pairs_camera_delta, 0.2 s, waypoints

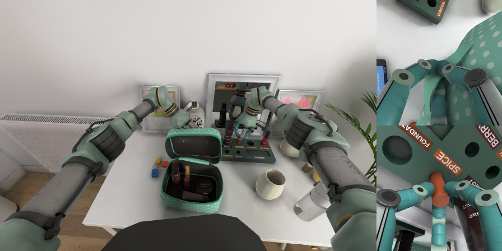R 281 57 787, -13 78 61, -98 -2 -18, 15, tips 0 -15 147, 14 8 147, -14 7 147. L 34 47 679, 62 69 37, 60 -12 -79, 0, tips 0 5 148, 5 -4 148, -9 -7 149. Base. Camera 1390, 0 -75 -66

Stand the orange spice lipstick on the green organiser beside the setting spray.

R: position x=+0 y=+5 z=+4 grip=-15 thumb thumb_x=+0 thumb_y=+17 thumb_z=-9 index index_x=-23 index_y=-13 index_z=-15 middle middle_x=+22 middle_y=-12 middle_z=-14 | L: position x=+0 y=+0 z=+0 rotation rx=+0.1 ry=+0.0 rz=-0.1 grip=+44 thumb thumb_x=+0 thumb_y=-30 thumb_z=-21 index index_x=-35 index_y=+21 index_z=-33 middle middle_x=+36 middle_y=+22 middle_z=-32 | base forward=+0 left=+0 turn_left=+0.0
